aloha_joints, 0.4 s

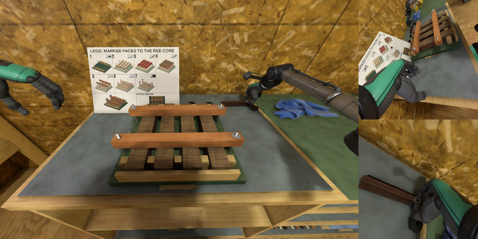R joints 100 38 -83 43 75 -57 17, 757 -376 405, 0 0 -100, 99 -15 0, 10, tips 17 28 107, 18 63 108, 7 44 74, -10 40 66, -22 40 59. L joints 72 75 -26 90 111 -99 -44, 474 390 558, 0 0 -100, -44 90 0, 55, tips 15 -12 124, 21 -82 126, 4 -81 125, -13 -82 122, -28 -84 109. Torso joints 169. Base. Head 0 26. Camera 191 0 742, 78 0 -63, 0 -100 0
[1.261, 1.304, -0.459, 1.567, 1.938, -1.734, -0.774, 0.57, 0.015, -0.012, 0.124, 0.021, -0.082, 0.126, 0.004, -0.081, 0.125, -0.013, -0.082, 0.122, -0.028, -0.084, 0.109, 1.748, 0.655, -1.441, 0.749, 1.303, -0.989, 0.289, 0.11, 0.017, 0.028, 0.107, 0.018, 0.063, 0.108, 0.007, 0.044, 0.074, -0.010, 0.040, 0.066, -0.022, 0.040, 0.059, 0.169, 0.000, 0.000, 0.000, 0.000, 0.452]

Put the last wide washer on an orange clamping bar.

[1.261, 1.304, -0.459, 1.567, 1.937, -1.734, -0.774, 0.57, 0.015, -0.012, 0.124, 0.021, -0.082, 0.126, 0.004, -0.082, 0.125, -0.013, -0.082, 0.122, -0.028, -0.084, 0.109, 1.748, 0.654, -1.441, 0.747, 1.303, -0.989, 0.289, 0.07, 0.017, 0.030, 0.106, 0.018, 0.059, 0.106, 0.007, 0.044, 0.071, -0.010, 0.040, 0.063, -0.021, 0.040, 0.056, 0.169, 0.000, 0.000, 0.000, 0.000, 0.452]
